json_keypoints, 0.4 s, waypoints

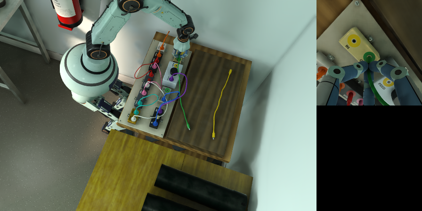R 358 183 871, 1 1 -100, 33 -94 -1, 3, tips 0 -11 147, 8 4 147, -8 4 147. Base. Camera 440 -784 2196, -7 43 -90, 95 31 8
{"arm": {"points": [357.8, 181.3, 990.5, 354.7, 193.4, 870.6, 362.3, 171.7, 870.4], "thumb": [0.0, -10.9, 146.8], "index": [7.9, 3.8, 147.0], "middle": [-7.9, 3.6, 147.2]}, "base": [0.0, 0.0, 0.000]}

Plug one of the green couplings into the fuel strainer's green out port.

{"arm": {"points": [362.0, 182.1, 988.5, 358.9, 193.6, 868.7, 365.7, 173.9, 868.4], "thumb": [0.0, -6.5, 144.7], "index": [-1.0, 1.8, 142.7], "middle": [2.3, -2.0, 141.0]}, "base": [0.2, 0.1, 0.000]}
